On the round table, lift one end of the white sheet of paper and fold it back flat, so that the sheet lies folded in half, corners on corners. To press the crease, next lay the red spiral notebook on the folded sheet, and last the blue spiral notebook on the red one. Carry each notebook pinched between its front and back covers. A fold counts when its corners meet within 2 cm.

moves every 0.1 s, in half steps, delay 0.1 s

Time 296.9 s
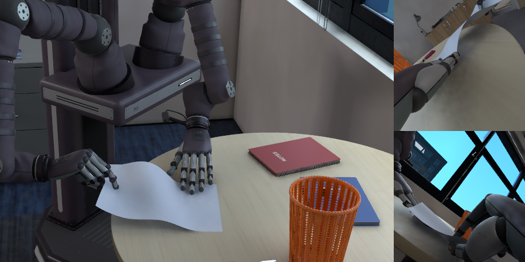C526 R462701588575566497566425497000t515535640i515547642m507537566r491537557l477535552e400605626 L506726630500597475503525597031t561382583i527341610m504330616r481338611l459367600e498598706

R554442503501498545500
R555448501502500544500
R558454501501500543500
R561458502499500544500 Lm499507508
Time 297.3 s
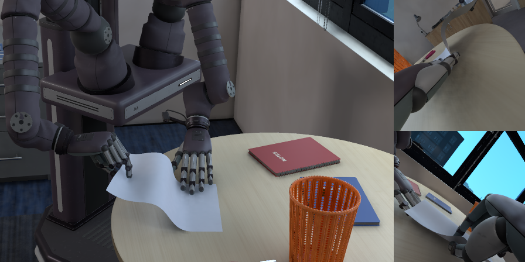C526 R469694588559581498581441497000t515535640i515547642m507537566r491537557l477535552e408591632 L506726630500597475503525597031t561382583i527341610m505330616r481338611l459367600e498598706

R564464502499500544500
R566470502501500545500
R569476502501500545500
R571482501501500545500
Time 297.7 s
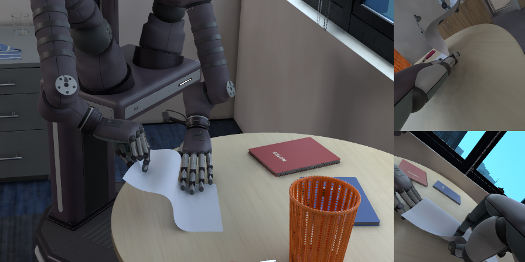C526 R480689588533594500594467497000t515535640i515547642m507537566r491537557l477535552e419578641 L506726630500597475503525597032t561382583i527341610m504329617r481338611l459367600e498598706

R571486501499500547500
R571492501498500545500
R571498501499500544500
R569506499499502544500
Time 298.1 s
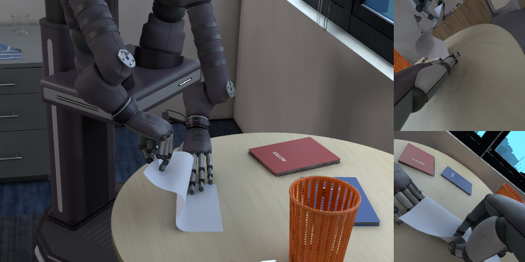C526 R489688587510599500599490497000t515535640i515547642m507537566r491537557l477535552e426575643 L506726630500597475503525597032t561382583i527341610m504330617r481338611l459367600e498598706

R568510500499502544500 Lm499507507
R567516499498500545500
R565522500498500545500
R562526500498500545500
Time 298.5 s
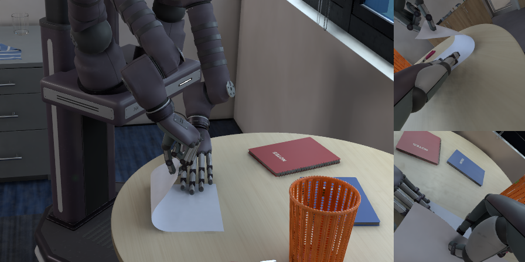C526 R501691586482598501598518497000t515535640i515547642m507537566r491537557l477535552e442577642 L506726630500597475503525597032t561382583i527341610m504330616r481338611l459367600e498598706

R561526502499500544500
R547520501498500534500
R528510501498500521500
hold
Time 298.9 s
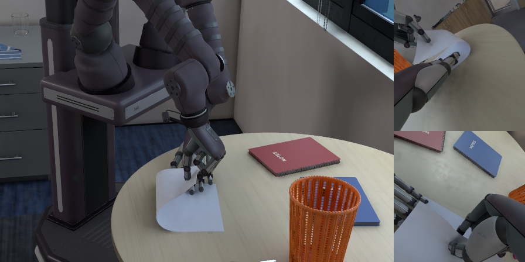C526 R508695586463593502593537497000t515535640i515547642m507537566r491537557l477535552e455581641 L506726630500597475503525597032t561382583i527341610m504329616r481338611l459367600e498598706

hold
Lm500507507
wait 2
R514514504501498510500
R529530506499494520500
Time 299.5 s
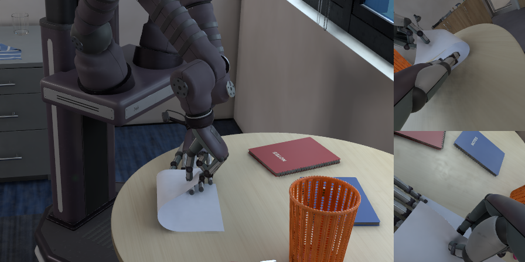C526 R509695586461592501592539497000t515535640i515547642m507537566r491537557l477535552e458582641 L506726630500597475503525597032t561382583i527341610m504329616r481338611l459367600e498598706

R542546508500490527500
R544548506499488528500
R538546506499488528500
R535544506497490524500 Lm499507507
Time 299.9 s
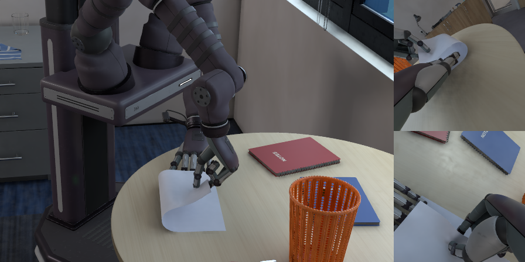C526 R514701586449586500586551501000t515535640i515547642m507537566r491537557l477535552e468588639 L506726630500597475503525597032t561382583i527341610m505329616r481338611l459367600e498598706

R527542506498492518500
R518540505499496511500
R510536502
R503532503
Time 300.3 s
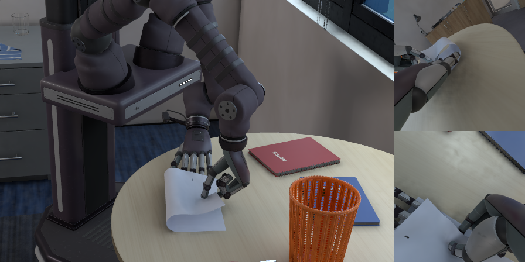C526 R518708587439579496579561505000t515535640i515547642m507537566r491537557l477535552e478596639 L506726630500597475503525597032t561382583i527341610m504329616r481338611l459367600e498598706

R501520501 Lm499507508
hold
hold
hold
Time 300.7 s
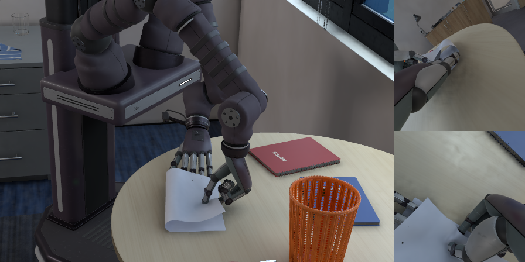C526 R519711587439579496579561505000t515533640i515544642m507537566r491537557l477535552e480599638 L506726630500597475503525597032t561382583i527341610m504329616r481338611l459367600e498598706

hold
R496508504499500501500
hold
hold
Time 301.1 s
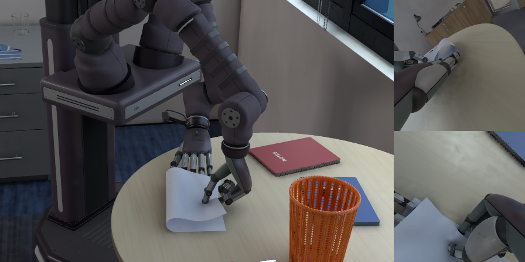C526 R519711587439579496579561505000t515533640i515544641m507537566r491537557l477535552e480599638 L506726630500597475503525597032t561382583i527341610m504329616r481338611l459367600e498598706

hold
Lm500507508
hold
hold
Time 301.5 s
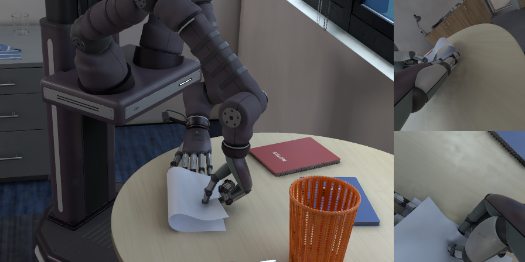C526 R519711587438579496579562504000t515532641i515544641m507537566r491537557l477535552e480599638 L506726630500597475503525597032t561382583i527341610m504329616r481338611l459367600e498598706

hold
hold
hold
hold
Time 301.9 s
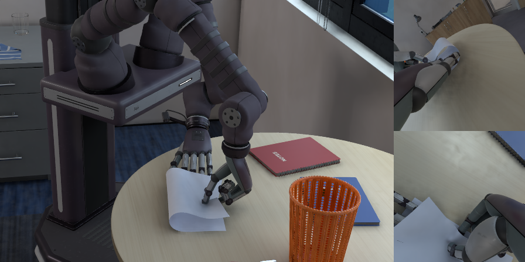C526 R519711587438579496579562504000t515532641i515544641m507537566r491537557l477535552e481599638 L506726630500597475503525597032t561382583i527341610m504329617r481338611l459367600e498598706

R494506503
hold
Lm499507507
hold
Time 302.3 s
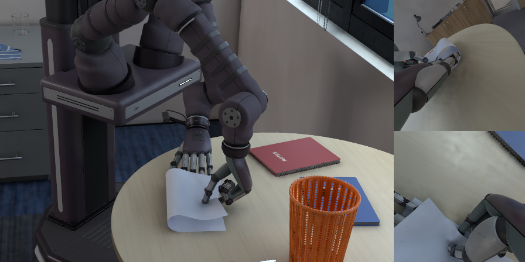C526 R519711587438579496579562505000t515532641i515544641m507537566r491537557l477535552e480599638 L506726630500597475503525597032t561382583i527341610m504329617r481338611l459367600e498598706

hold
hold
hold
hold
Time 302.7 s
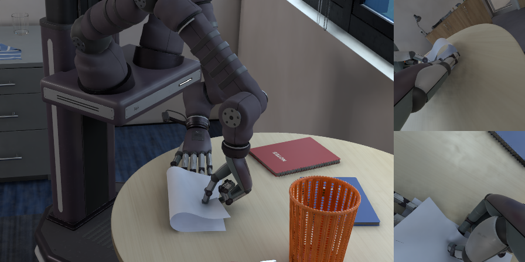C526 R519711587439579496579562505000t515532641i515544641m507537566r491537557l477535552e480599638 L506726630500597475503525597032t561382583i527341610m504329616r481338611l459367600e498598706

hold
Lm500507507
hold
hold
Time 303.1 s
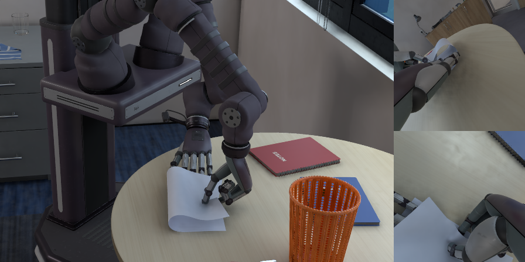C526 R519711587439579496579562505000t515532641i515544641m507537566r491537557l477535552e480599638 L506726630500597475503525597032t561382583i527341610m504329616r481338611l459367600e498598706

hold
hold
hold
hold
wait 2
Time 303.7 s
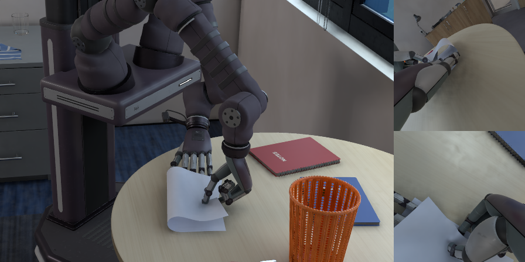C526 R519711587439579496579562505000t515532641i515544641m507537566r491537557l477535552e480599638 L506726630500597475503525597032t561382583i527341610m504329616r481338611l459367600e498598706

hold
hold
hold
hold
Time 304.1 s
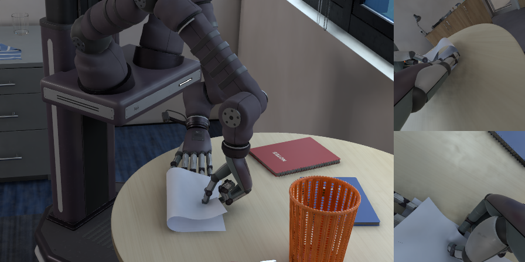C526 R519711587439579496579562505000t515532641i515544641m507537566r491537557l477535552e480599638 L506726630500597475503525597032t561382583i527341610m504329616r481338611l459367600e498598706

hold
hold
hold
hold
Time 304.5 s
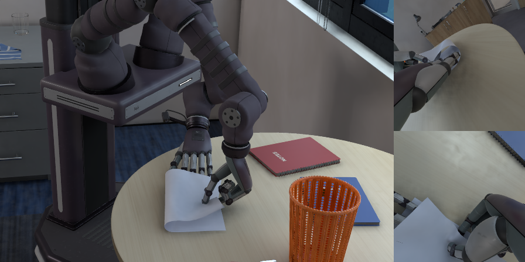C526 R519711587439579496579562505000t515532641i515544641m507537566r491537557l477535552e480599638 L506726630500597475503525597032t561382583i527341610m504329616r481338611l459367600e498598706

hold
hold
hold
hold
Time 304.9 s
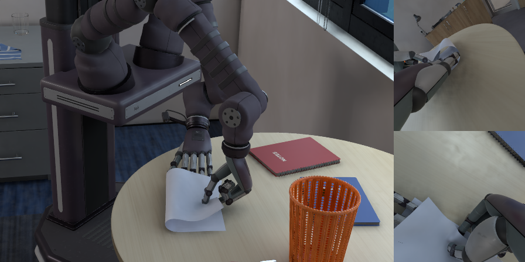C526 R519711587439579496579562504000t515532641i515544641m507537566r491537557l477535552e480599638 L506726630500597475503525597032t561382583i527341610m504329616r481338611l459367600e498598706

hold
Lm499507508
hold
hold
